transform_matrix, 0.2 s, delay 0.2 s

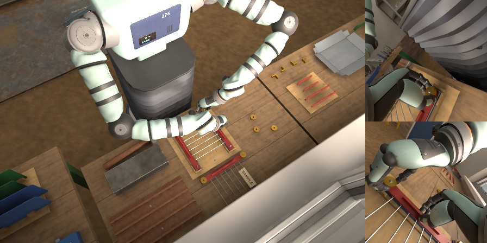R 417 91 32, -1 0 -100, 0 100 0, 1, tips 12 33 104, 20 46 105, 4 46 104. L 320 88 33, 0 0 -100, 33 94 0, 15, tips 16 -25 104, 20 -55 106, 4 -51 104. Base. Camera 709 -263 1001, -37 22 -90, 52 85 0
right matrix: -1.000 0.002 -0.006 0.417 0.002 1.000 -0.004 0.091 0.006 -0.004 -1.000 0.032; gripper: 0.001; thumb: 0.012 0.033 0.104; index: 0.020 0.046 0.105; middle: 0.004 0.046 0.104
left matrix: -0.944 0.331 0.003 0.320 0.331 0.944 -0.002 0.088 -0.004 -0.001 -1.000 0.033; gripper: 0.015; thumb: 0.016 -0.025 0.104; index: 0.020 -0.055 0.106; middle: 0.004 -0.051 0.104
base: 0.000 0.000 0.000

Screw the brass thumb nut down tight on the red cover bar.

right matrix: -1.000 0.002 -0.005 0.417 0.002 1.000 -0.004 0.090 0.005 -0.004 -1.000 0.029; gripper: 0.000; thumb: 0.012 0.049 0.098; index: 0.018 0.036 0.101; middle: 0.004 0.037 0.100
left matrix: -0.941 0.339 0.001 0.318 0.339 0.941 -0.001 0.088 -0.001 0.000 -1.000 0.033; gripper: 0.000; thumb: 0.018 -0.057 0.088; index: 0.018 -0.036 0.098; middle: 0.004 -0.039 0.098
